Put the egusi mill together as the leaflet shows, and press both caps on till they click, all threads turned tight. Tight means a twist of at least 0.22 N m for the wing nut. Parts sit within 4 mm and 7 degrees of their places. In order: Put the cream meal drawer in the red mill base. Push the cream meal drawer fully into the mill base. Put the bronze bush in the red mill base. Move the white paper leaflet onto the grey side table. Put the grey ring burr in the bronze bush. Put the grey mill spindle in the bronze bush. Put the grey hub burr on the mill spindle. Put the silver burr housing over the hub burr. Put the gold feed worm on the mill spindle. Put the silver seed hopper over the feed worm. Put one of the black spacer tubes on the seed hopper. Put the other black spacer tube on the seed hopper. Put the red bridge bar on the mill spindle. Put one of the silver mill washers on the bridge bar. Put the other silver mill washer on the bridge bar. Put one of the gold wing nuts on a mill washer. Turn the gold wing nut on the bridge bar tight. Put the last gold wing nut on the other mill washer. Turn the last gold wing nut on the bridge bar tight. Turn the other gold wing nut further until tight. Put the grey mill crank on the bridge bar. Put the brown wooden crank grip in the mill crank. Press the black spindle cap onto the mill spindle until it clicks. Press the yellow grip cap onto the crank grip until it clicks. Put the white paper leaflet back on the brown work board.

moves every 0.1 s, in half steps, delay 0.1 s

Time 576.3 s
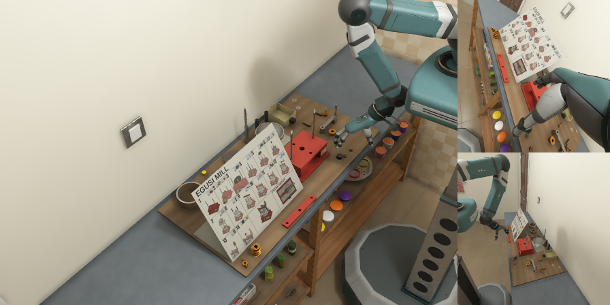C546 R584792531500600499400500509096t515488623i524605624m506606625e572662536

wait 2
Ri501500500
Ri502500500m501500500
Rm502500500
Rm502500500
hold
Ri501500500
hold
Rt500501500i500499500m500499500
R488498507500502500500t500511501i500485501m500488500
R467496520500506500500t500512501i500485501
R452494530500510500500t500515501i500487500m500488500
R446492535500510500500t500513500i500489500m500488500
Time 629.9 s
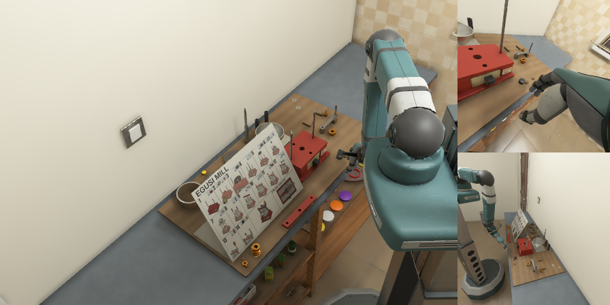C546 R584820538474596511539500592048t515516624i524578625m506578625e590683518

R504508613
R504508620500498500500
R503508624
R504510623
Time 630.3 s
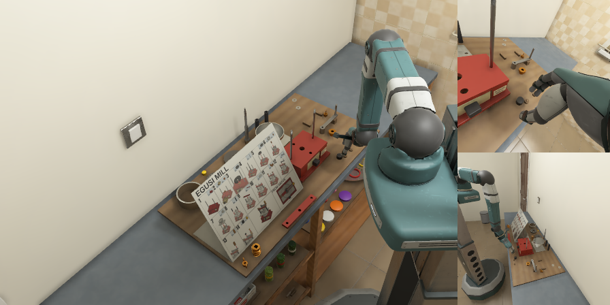C546 R584822563474596510538500592048t515516624i524578625m506578625e589685518

R504508623
R507508619
R506508609
R507508595
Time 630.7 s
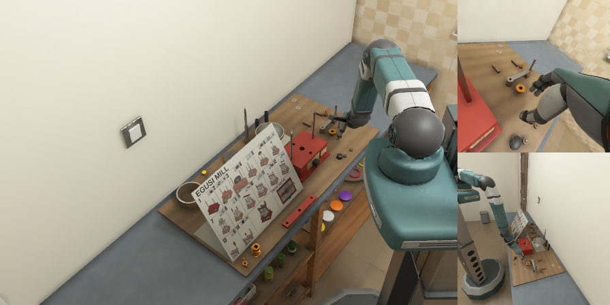C546 R584824588474596510538500593048t515516624i524578625m506578625e589694518

R504506571
R503502548
R503500524
R501500508
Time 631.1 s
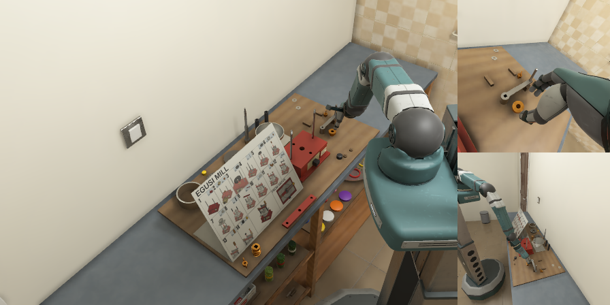C546 R585824599474596510538500593048t515516624i524578625m506578625e589702517

hold
hold
hold
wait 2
R497520500498498499500
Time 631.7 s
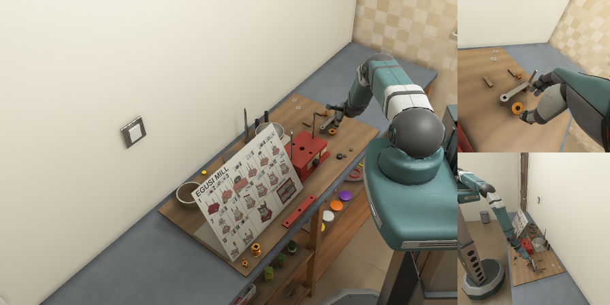C546 R585825599474596511538500592048t515516624i524578625m506578625e589702517

R492542501
R488552504500498500500
R488550506
R489544505501498498500
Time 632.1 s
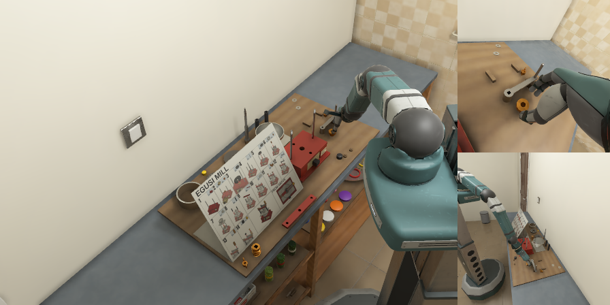C546 R583834600474596509537501593048t515516624i524578625m506578625e588715513

R492534501
R494520501
R497508500500500500500
hold
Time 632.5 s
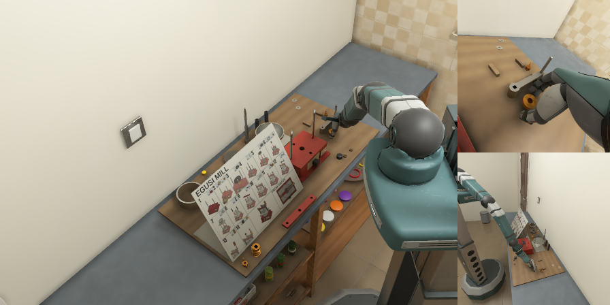C546 R582839601474596509536500593048t515516624i524578625m506578625e587723510

hold
Rt500506500i500495500m500495500
hold
hold
Rt500504500i500496500m500495500
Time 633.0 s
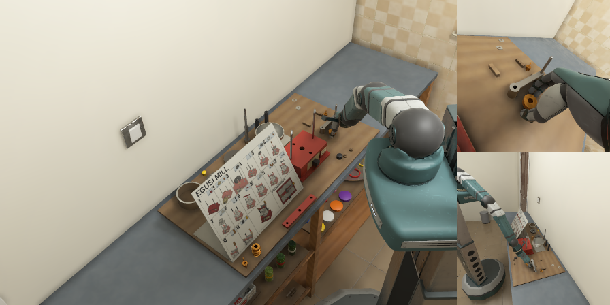C546 R582839601474596509536500593038t515521624i524574625m506574625e587723510

Rt500504500i500496500
Ri500496500m500495500
Rt500504500i500496500m500495500
Rt500504500i500496500m500495500
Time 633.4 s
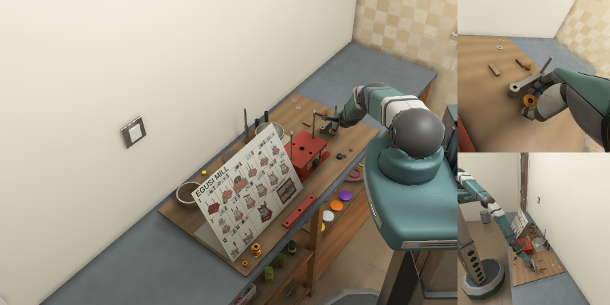C546 R582839601474596509536500593030t516524624i524569625m506568625e587723510

Rt500504500i500496500m500495500
Rt500499500i500498500m500501500
Rt500511497i500496499m500496498
Rt501522493i499492497m500491496
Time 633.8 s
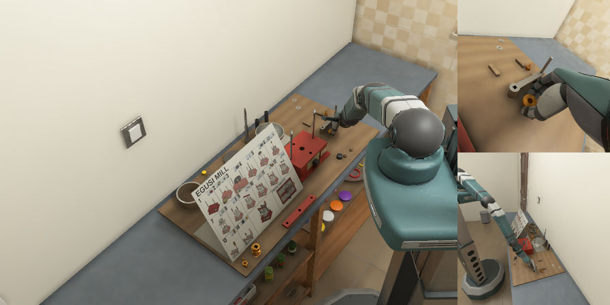C546 R582839601474596509536500593026t515526624i524567625m506567625e587722510

Rt503530490i498487496m500486495
Rt503527490
Rt503527491i498486496
hold
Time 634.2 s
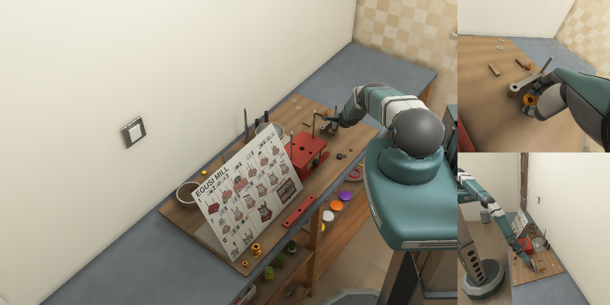C546 R582839601474596509536500593024t516528624i524567625m507566625e587723510

Rm499486494
Rt504526491
hold
Rm499487495
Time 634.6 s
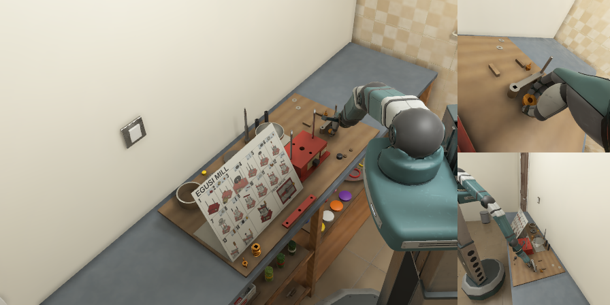C546 R582839601474596509536500593024t517527624i524567625m507565625e587723510

Rt501527490m499488495
Rt499527490
Rt498527490
hold
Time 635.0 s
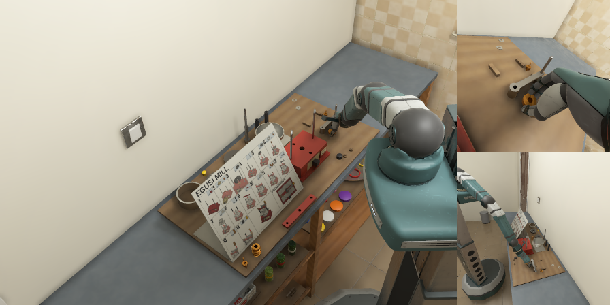C546 R582839601474596509536500593023t515528624i524567625m506565625e587723510

hold
hold
hold
R500472500
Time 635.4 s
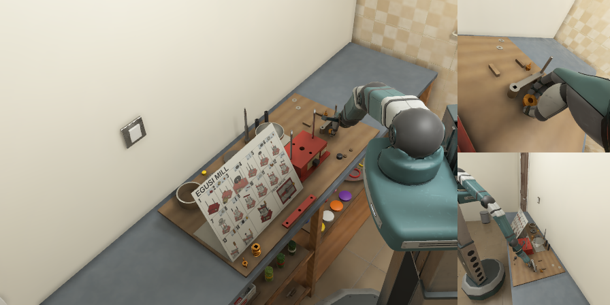C546 R582839601474596509536500593023t513528624i524566625m506566625e587723510

R500442500
R498418499
R494410488500498500500
R480406462500496500500
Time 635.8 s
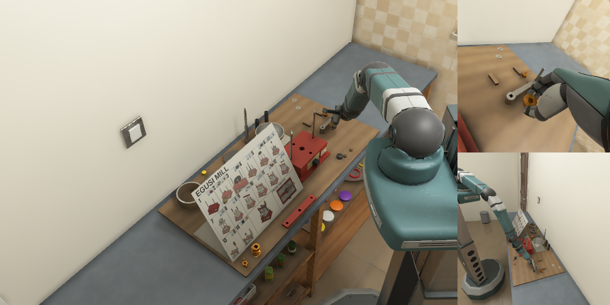C546 R581824600474596510535500594023t513528624i524566625m506566625e587702517

R464410433500494500500
R450436404500490500500
R440466384498488499500
R432490374497486500500
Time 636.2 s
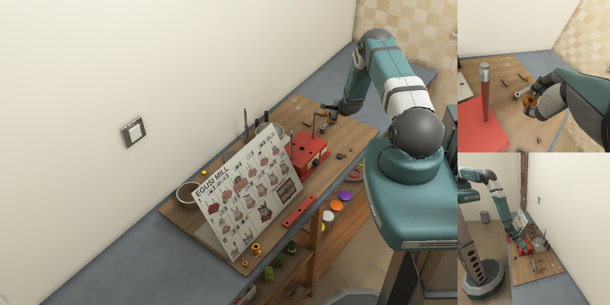C546 R571810578474596509528499596023t513528624i524566625m506566625e582679518

R432498374497484500500
R432502377497484500500
R433504382499482502500
R434506410500482500500
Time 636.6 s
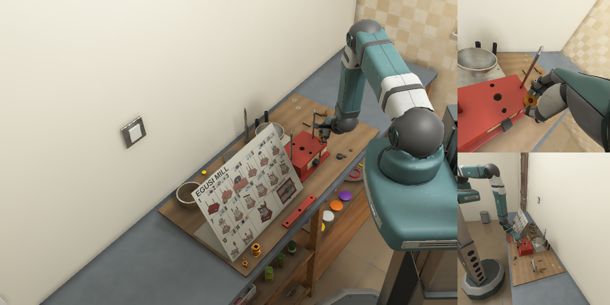C546 R558811553474596505516499599023t513528624i524566625m506566625e573673516

R436508448500484500500
R443514511499488502500
R452518562
R462520578
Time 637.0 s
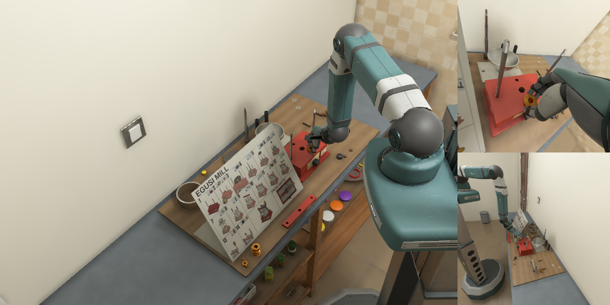C546 R548813555473596503510500600023t513528624i524566625m506566625e565676515

R473522569500498500500
R487526542
R495528518
R499518504500500500500
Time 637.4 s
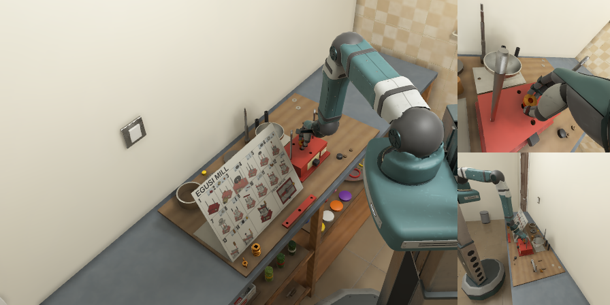C546 R544819565473596502509500600023t513528624i524566625m506566625e564684515

hold
hold
hold
R500500500
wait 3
R502480497
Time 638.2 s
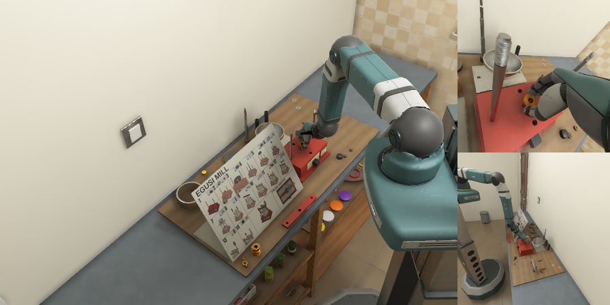C546 R544820565473596502509500600023t513528624i524566625m506566625e564684515

R505462489
R513466468
R523482443500502500500
R534496416500504500500
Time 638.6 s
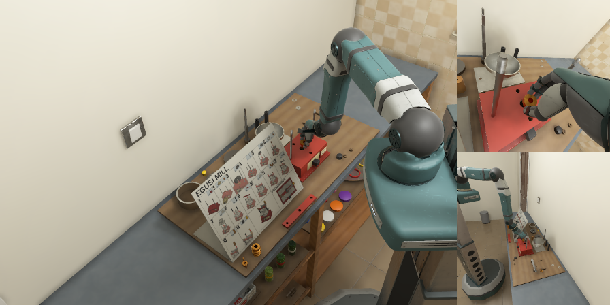C546 R548814557473596503510500600023t513528624i524566625m506566625e565677515

R542506398498504499500
R545530395498504499500
R539556406498504499500
R526578435
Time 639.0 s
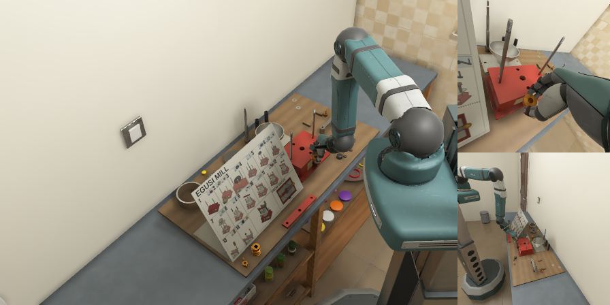C546 R556822536474596503512500599023t513528624i524566625m506566625e568682516

R512588465
R505576486
R502554497
R503526500
